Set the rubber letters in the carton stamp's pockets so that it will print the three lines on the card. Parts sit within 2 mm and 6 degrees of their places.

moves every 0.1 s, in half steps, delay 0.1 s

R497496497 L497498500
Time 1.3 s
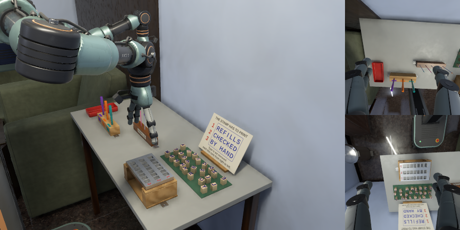C526 R475608446500600500448500585126t500425646i512574647m488574647e444529375 L461608618500600500552500415126t500575645i512426647m488426647e394566578

R497492497 L497494500
R496480499e500482500 L497480500e501480501
R494462497e500464500 L497464500e501464501
R494448497e501450501 L497450500e501452501
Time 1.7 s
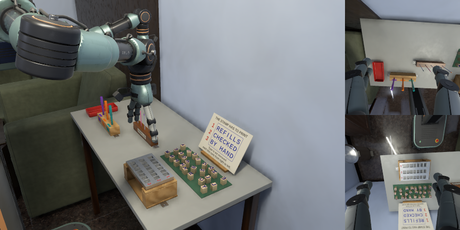C526 R476603446500600500448500585126t500425646i512574647m488574647e444525375 L461604618500600500552500415126t500575645i512426647m488426647e394562578

R493446496e503446503 L494448500e501452501
R496450496e501452501 L494450500e501452501
R496452496e500454500 L497452500e501452501
R496454496e500458500 L497456500e501452501
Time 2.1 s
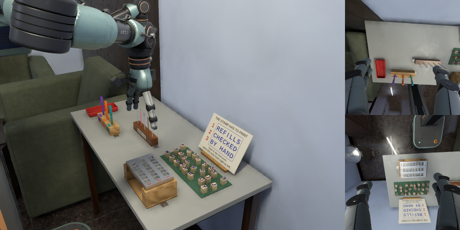C526 R475593446500600500448500585126t500425646i512574647m488574647e444514375 L460593618500600500552500415126t500575645i512426647m488426647e394552578

R496460496e497466497 L497462500e501454501
R496476496e494484497 L496480499e500468500
hold
L497498500
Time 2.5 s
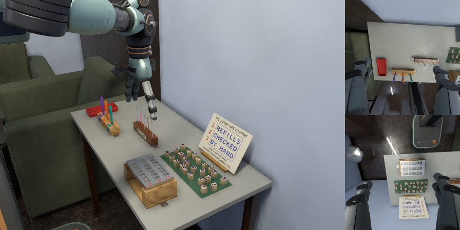C526 R475588446500600500448500586126t500425646i512574647m488574647e443509375 L460588618500600500552500415126t500575645i512426647m488426647e394546578

hold
hold
R496496499
B502498504
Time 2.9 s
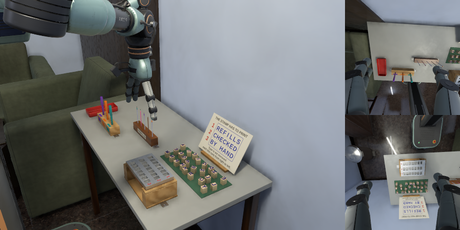C526 R476588446500600500448500586126t500425646i512574647m488574647e443510375 L461588618500600500552500415126t500575645i512426647m488426647e394546578

L494498500 B507492516
B514485533
B520478548
B525473558
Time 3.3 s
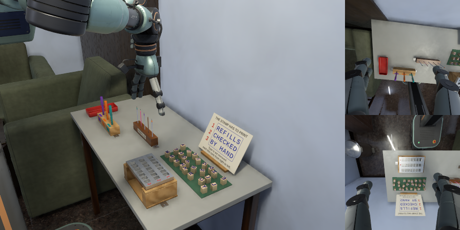C526 R485587455500600500441500580126t500425646i512574647m488574647e460510382 L454587625500600500559500420126t500575645i512426647m488426647e393545579

B528470564
B529470566
B526473560
B522478551
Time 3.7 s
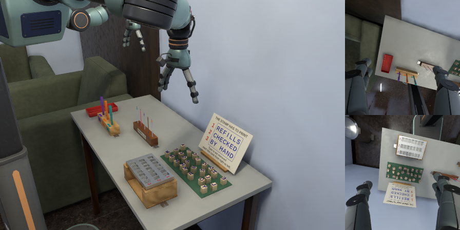C526 R507588477499600500426499568126t500425646i512574647m488574647e495510401 L445588639499600500574500432126t500575645i512426647m488426647e390546581

B516483539
B508491521
hold
hold
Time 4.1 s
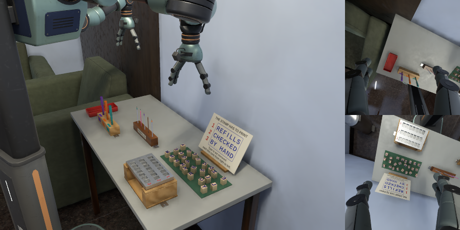C526 R512588488500600500421500562126t500425646i512574647m488574647e507510410 L438588644500600500579500438126t500575645i512426647m488426647e389546582

hold
hold
hold
hold
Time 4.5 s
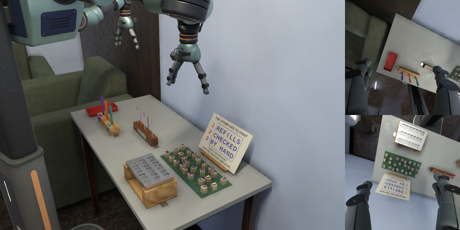C526 R511587487500600500421500562126t500425646i512574647m488574647e506510410 L437588643500600500579500438126t500575645i512426647m488426647e389546582

hold
hold
hold
hold
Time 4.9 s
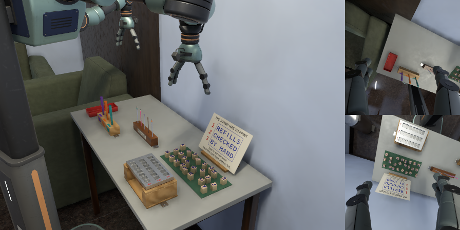C526 R512588487500600500421500562126t500425646i512574647m488574647e507510410 L438588643500600500579500438126t500575645i512426647m488426647e389546582

R490506496500522500500e482566490
R487516499500546500500e470612489
R480530501500556500500
R472540501499560499500
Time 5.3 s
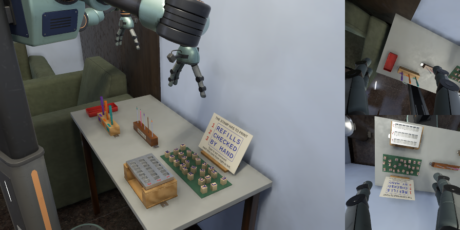C526 R510592488499600500441499581126t500425646i512574647m488574647e501528408 L438588643500600500579500438126t500575645i512426647m488426647e389546582

R465546503499564499500
R459556506500576497500
R452568508501594499500
R452570508500606500500
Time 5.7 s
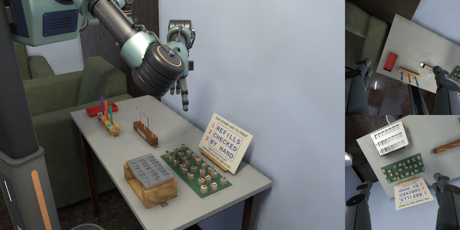C526 R502605489500600500497500600126t500425646i512574647m488574647e483556412 L437588643500600500579500438126t500575645i512426647m488426647e389546582

R458562508500606500500
R464554508500602500500
R469546504499596499500
R475538504499578499500
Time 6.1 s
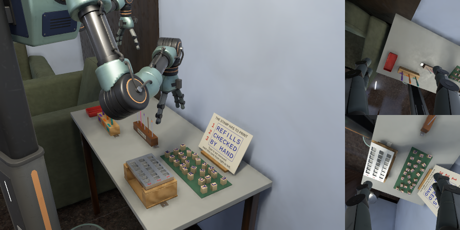C526 R494617491500600500567500574126t500425646i512574647m488574647e464571418 L437588643500600500579500438126t500575645i512426647m488426647e389546582

R479530503500558500500
R485520502500536500500
R492512500
R496504499
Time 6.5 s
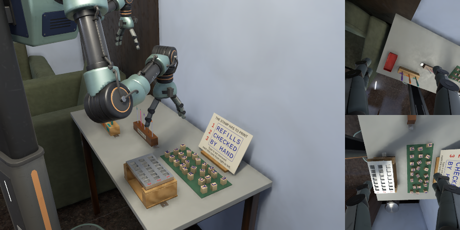C526 R491622492500600499586501551126t500425646i512574647m488574647e456575421 L437588643500600500579500438126t500575645i512426647m488426647e389546582

R497500497
hold
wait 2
R497498500
hold
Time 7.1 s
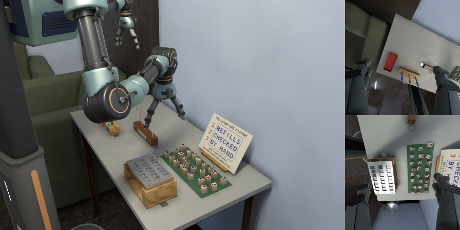C526 R491623492500600499586501552126t500425646i512574647m488574647e455575421 L437588643500600500579500438126t500575645i512426647m488426647e389546582

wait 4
R497496497
hold
hold
R499500499t500501500i500499500m500499500
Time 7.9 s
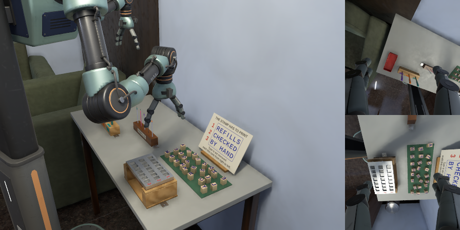C526 R490622492500600499586501552126t500425646i512574647m488574647e455575421 L437588643500600500579500438126t500575645i512426647m488426647e389546582

R500504503501504499500t500509500i500491500m500491500
R502512507501506499500t500512500i500488500m500488500
R505524515500506500500t500511500i500489500m500489500
R508534524500508500500t500508499i500490499m500490499
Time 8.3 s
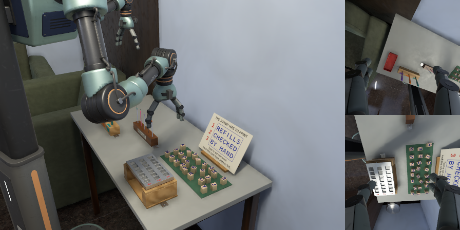C526 R491626493500600500587500549108t500436646i512562647m488562647e453577424 L437588643500600500579500438126t500575645i512426647m488426647e389546582

R513548533500510500500t500506500i500489500m500489500
R516560539501510499500t500506500i500489500m500489500
R518566543501510499500t500506500i500488500m500488500
R519566541501510499500t500507500i500489500m500489500
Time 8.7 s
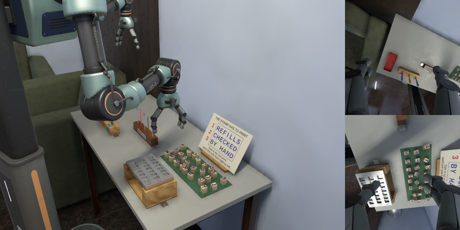C526 R495638502500600500591500542088t500444646i512549647m488549647e449581437 L437588644500600500579500438126t500575645i512426647m488426647e389546582

R521566543501510499500t500508500i500489500m500489500
R519568544501512499500t500509500i500488500m500488500
R516564542500510500500t500509500i500488500m500488500
R515560537500510500500t500509500i500488500m500488500
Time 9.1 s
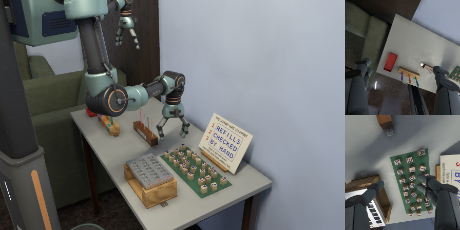C526 R499654512499600500594501535064t500454646i512535647m488535647e450583450 L437588643500600500579500438126t500575645i512426647m488426647e389546582

R514552532501508499500t500509500i500488500m500488500
R511544526501508499500t500511500i500494500m500494500
R509536516501506499500t500512500i500494500m500494500
R503528508t500512500
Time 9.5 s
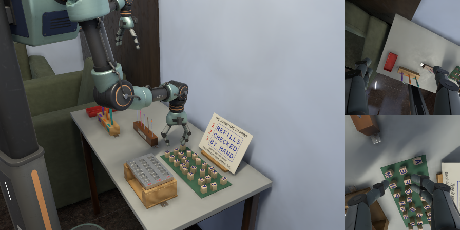C526 R502664518500600500596500529041t500466646i512525647m488525647e453583459 L437588644500600500579500438126t500575645i512426647m488426647e389546582

R500520503501502499500t500502499
R499510501t500504499i500495499m500495499
R499504499t500502500i500499500m500499500
Rt500506499i500497499m500497499
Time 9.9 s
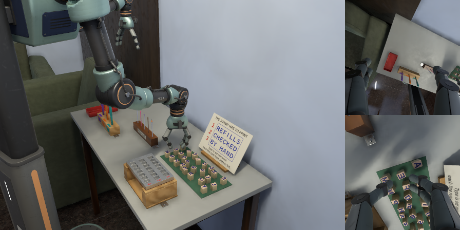C526 R502668518500600500596500528031t500473645i512521646m488521646e453583460 L437588643500600500579500438126t500575645i512426647m488426647e389546582

Rt500502500i500501500m500501500
Rt500501500i500499500m500499500
Rt500505501i500498501m500497501
Rm500493498
Rt500505500i500498500m500493498
